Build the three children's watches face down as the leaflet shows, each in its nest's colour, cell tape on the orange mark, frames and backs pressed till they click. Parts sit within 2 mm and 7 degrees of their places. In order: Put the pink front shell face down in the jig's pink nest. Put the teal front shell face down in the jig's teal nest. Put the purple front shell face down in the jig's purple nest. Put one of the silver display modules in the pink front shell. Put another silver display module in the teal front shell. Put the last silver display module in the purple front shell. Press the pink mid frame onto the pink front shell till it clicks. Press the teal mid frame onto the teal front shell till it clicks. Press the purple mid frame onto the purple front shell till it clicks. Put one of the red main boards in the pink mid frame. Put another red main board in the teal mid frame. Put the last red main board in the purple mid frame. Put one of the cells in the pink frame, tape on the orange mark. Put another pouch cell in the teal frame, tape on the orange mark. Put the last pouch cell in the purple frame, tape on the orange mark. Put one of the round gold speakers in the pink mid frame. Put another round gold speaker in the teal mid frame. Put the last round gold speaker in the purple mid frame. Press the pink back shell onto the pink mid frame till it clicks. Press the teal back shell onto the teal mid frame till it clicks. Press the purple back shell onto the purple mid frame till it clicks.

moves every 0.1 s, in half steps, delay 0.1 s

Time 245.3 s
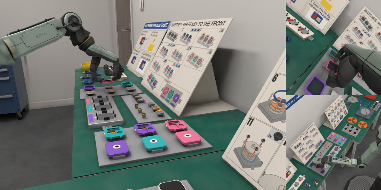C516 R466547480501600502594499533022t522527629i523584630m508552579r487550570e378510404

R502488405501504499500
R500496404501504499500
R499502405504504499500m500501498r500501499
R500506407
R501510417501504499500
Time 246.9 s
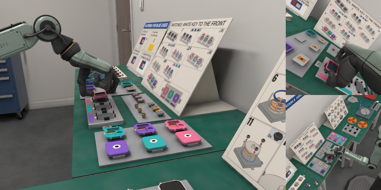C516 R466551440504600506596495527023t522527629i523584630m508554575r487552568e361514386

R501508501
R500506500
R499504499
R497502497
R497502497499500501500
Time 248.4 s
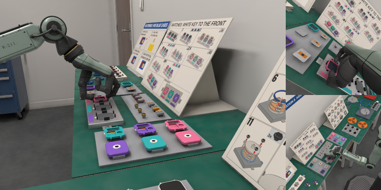C516 R465554440499600497596501528023t522527629i523584630m508554575r487552568e364513388

Rt500499500i500501500
R500498500
R501486501t500498500i500501500
R504472510i500502500m500500501r500500501
R512466533t499496500i499505500m500499506r500498505
R521468557503500500500t500498499m500498509r500499506
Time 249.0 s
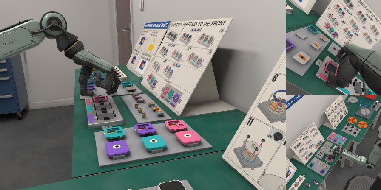C516 R466549443499600497596501528026t522524629i522587630m508553577r487551569e367513390

R530474579m500499510r500499506
R534482592m500500507r500499506
R532488596m500501505r500499505
R532494596501502499500r500499504
R532498596
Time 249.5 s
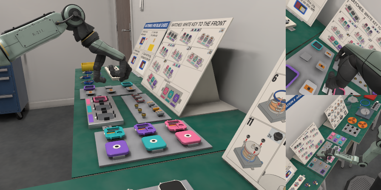C516 R475545468499600498596501527029t522523628i522590630m508553589r487549578e383509404

R534502594
R533506587504500499500r500500501
R527510573
R518514552
R510514531
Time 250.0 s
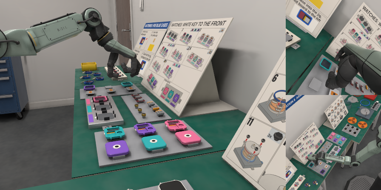C516 R483547490499600499596501527029t522523628i522590630m508553589r487549580e394502419

R504508513
R503502503
hold
hold
R500508503
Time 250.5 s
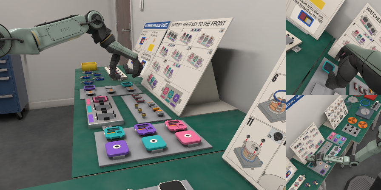C516 R484548492500600500596500527029t522523628i522590630m508553589r487549580e395501420

R501518507
R501522507
R500520506
R500518503501498499500
R500514500
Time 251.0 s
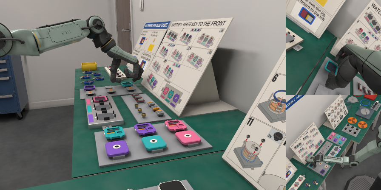C516 R484553493500600500596500527029t522523628i522590630m508553589r487549580e395501420

R499510499500500500500
R500506500
hold
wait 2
Rt500503500i501496500
Rt500504500i501495500
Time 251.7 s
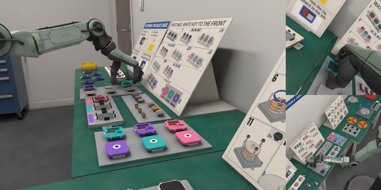C516 R484555493500600500596500527029t522523628i522590630m508553589r487549580e395501420

Rt500505500i501495500
Rt500504500i500495500
Rt500502500i500498500
Rt500502499i500497499r500500499
Rt500506498i501493497m500500496r500500496
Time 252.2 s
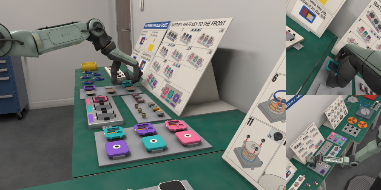C516 R484555493500600500596500527022t522527629i522584631m508553589r487549580e395501420

Rt501509497i502490496
Rm500500496r500500496
Rt501511497i502489496m500500496r500500497
R499494499m500500496r500500497
R500480497m500500496r500500497
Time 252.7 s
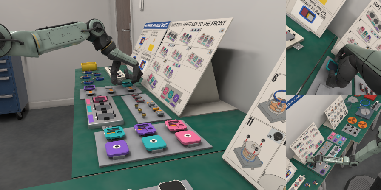C516 R484555493500600500596500527022t523527629i523584630m508553582r487549574e395501420

R498468483m500500496r500501497
R493464457501500499500
R488468432m500500497r500501497
R483476415501500499500
R482484405503500500500m500501498r500501497
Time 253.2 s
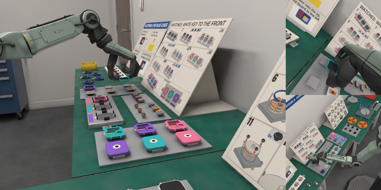C516 R482546479502600502596498527022t523527629i523584630m508553577r487550569e389506411

R482490402503500500500
R482494402501502499500
R482496402
R483500400501500499500
R483502400
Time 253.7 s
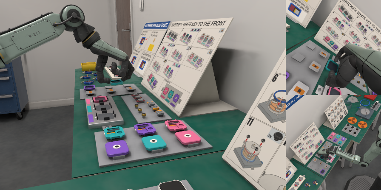C516 R476544452503600505596496527023t523527629i523584630m508554576r487551568e375512395

R482506402
R482510402501502499500
R482512407
R484516419501500499500
R491520440
